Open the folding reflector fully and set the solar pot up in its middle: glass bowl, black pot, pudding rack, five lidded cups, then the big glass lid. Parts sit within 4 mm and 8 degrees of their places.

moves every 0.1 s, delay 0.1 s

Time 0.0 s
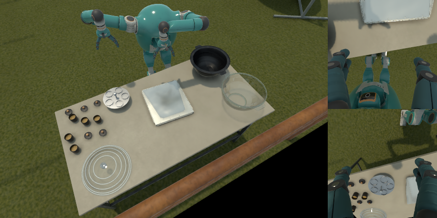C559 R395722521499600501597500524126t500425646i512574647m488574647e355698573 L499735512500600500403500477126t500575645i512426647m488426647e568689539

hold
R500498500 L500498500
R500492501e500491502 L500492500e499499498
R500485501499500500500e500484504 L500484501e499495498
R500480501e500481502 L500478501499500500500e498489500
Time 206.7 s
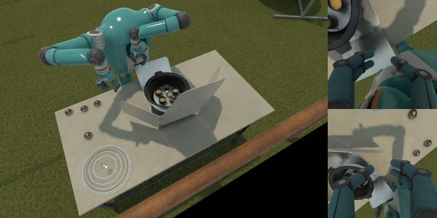C559 R426697401500600500405500530033t500474646i512525647m488524647e357657423 L455730488500600500401500516034t500526645i512476646m488475646e528658499

hold
B500498500
B499495500
B498492500
B498489500
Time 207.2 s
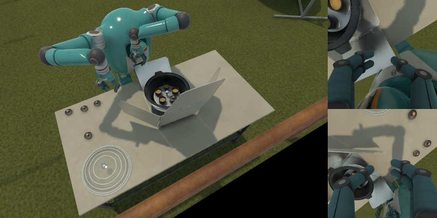C559 R425697400500600500405500530033t500474646i512525647m488524647e355657422 L454730488500600500401500516034t500526645i512476646m488475646e526658498

B497485499
B496482499
B496479500
B496476500
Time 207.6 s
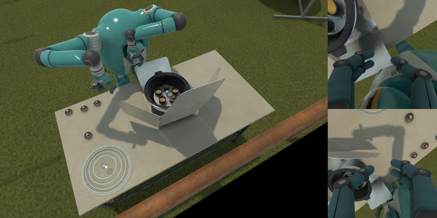C559 R419697398500600500405500530033t500474646i512525647m488524647e350657420 L448730485500600500401500516034t500526645i512476646m488475646e521658495

B495473499
B494471499
B494470499
B494467499
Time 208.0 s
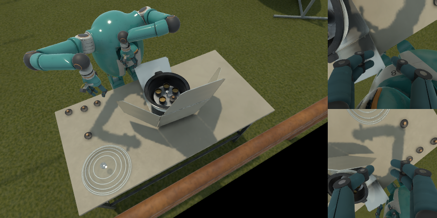C559 R409697392500600500405500530033t500474646i512525647m488524647e339657414 L438730480500600500401500516034t500526645i512476646m488475646e511658490

B493466499
B493464500
B493463500
B492462499
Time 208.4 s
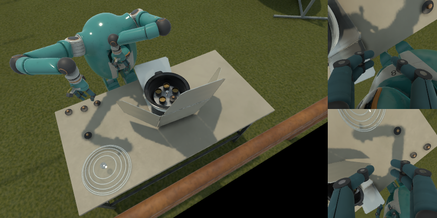C559 R395697385500600500405500530033t500474646i512525647m488524647e325657408 L424730473500600500401500517034t500526645i512476646m488475646e497658483

B492461499
B492461499
B493462499
B493462499
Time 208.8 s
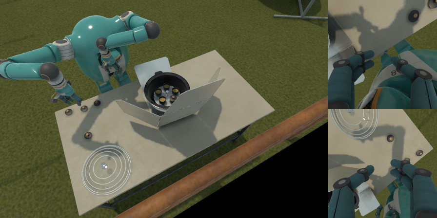C559 R376697377500600500405500531033t500474646i512525647m488524647e306657398 L406730464500600500401500517034t500526645i512476646m488475646e477658473

B493463499
B493464499
B493465499
B493466499
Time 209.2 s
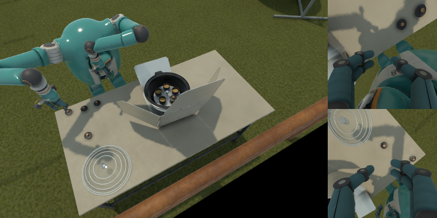C559 R363697370500600500405500531033t500474646i512525647m488524647e294657393 L393730458500600500401500517034t500526645i512476646m488475646e466658467

B494468499
B494470500
B495473500
B495476499
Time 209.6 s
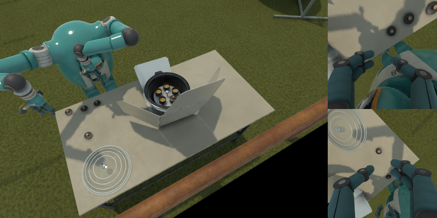C559 R350697364500600500405500531033t500474646i512525647m488524647e281657387 L379730451500600500402500517034t500526645i512476646m488475646e453658461

B496478499
B496481500
B497484500
B497488500
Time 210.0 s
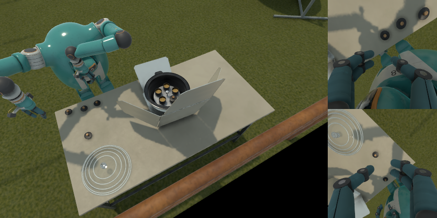C559 R340697360500600500405500531033t500474646i512525647m488524647e272657383 L370730447500600500402500518034t500526645i512476646m488475646e444658456

B498491499
B499494500
hold
hold
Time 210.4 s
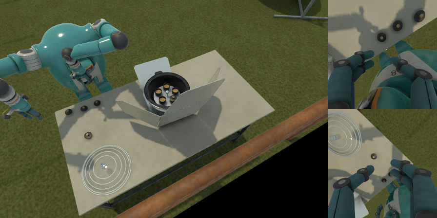C559 R336697358500600500405500531033t500474646i512525647m488524647e267657381 L366730445500600500402500518034t500526645i512476646m488475646e440658454

hold
hold
hold
hold
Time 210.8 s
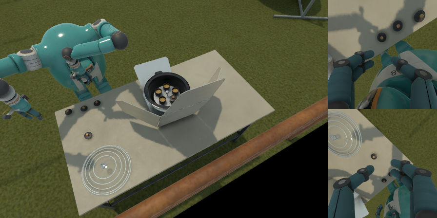C559 R337697358500600500405500531033t500474646i512525647m488524647e268657381 L367730445500600500402500518034t500526645i512476646m488475646e440658454

hold
hold
L498505495
L496513487
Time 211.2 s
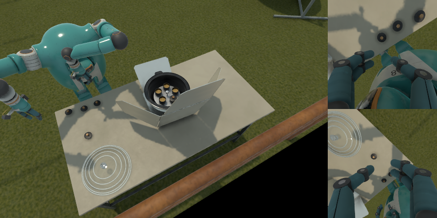C559 R337697358500600500405500531033t500474646i512525647m488524647e268657381 L366730445500600500402500518034t500526645i512476646m488475646e440658454

L493524476
L490533466500499500500
L487539460
L486542457499499500500
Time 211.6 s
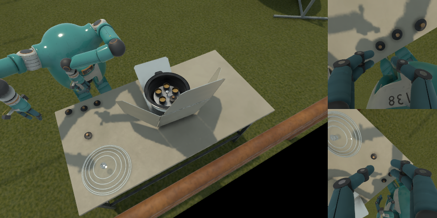C559 R337697358500600500405500531033t500474646i512525647m488524647e268657381 L363742433500600501401500517034t500526645i512475646m488475646e435666449

L486543455
L487543457499499500500
L489546464
L492546475
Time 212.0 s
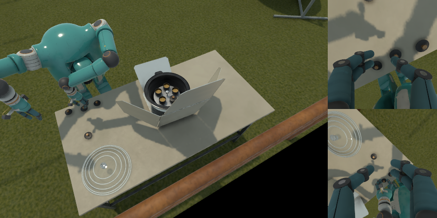C559 R336697358500600500405500531033t500474646i512525647m488524647e268657381 L356764413500600501401500515034t500526645i512475646m488475646e422684440

L496535487
L499522495
L500511499
hold
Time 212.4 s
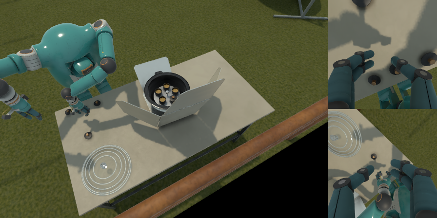C559 R337697358500600500405500531033t500474646i512525647m488524647e268657381 L355775409500600501401500515034t500526645i512475646m488475646e418691440

hold
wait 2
B499503498
B497509495
L500500501 B494516491
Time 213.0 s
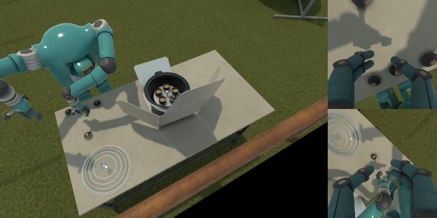C559 R336697358500600500405500532033t500474646i512525647m488524647e268657381 L355775409500600500401500515034t500526645i512475646m488475646e418691440

B491521488
B490526485
B489530483
B488533482
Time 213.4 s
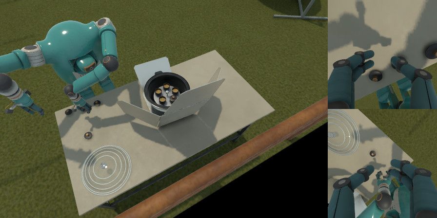C559 R337697366500600500406500535033t500474646i512525647m488524647e269657392 L357775417500600500402500519034t500526645i512475646m488475646e421691445

B487534481
B487535480
B487534480
B488531482
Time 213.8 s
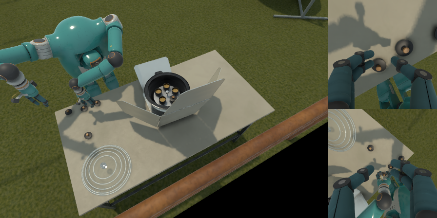C559 R338697380500600500408500540033t500474646i512525647m488524647e272657410 L361775430500600500403500525034t500526645i512475646m488475646e427691454

B489528484
B491525486
B493519489
B495513492
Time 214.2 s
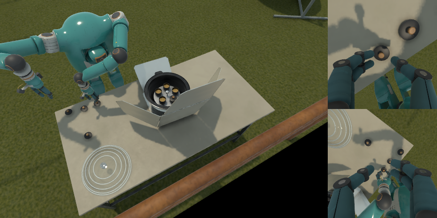C559 R340697393500600500411500545033t500474646i512525647m488524647e275657425 L366775441500600500404500529034t500526645i512475646m488475646e433691461

B497507495
hold
hold
hold
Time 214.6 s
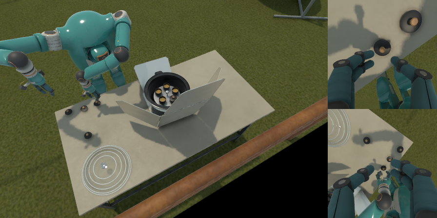C559 R341697396500600500411500546033t500474646i512525647m488524647e276657430 L367775444500600500405500531034t500526645i512475646m488475646e434691463

hold
hold
hold
hold
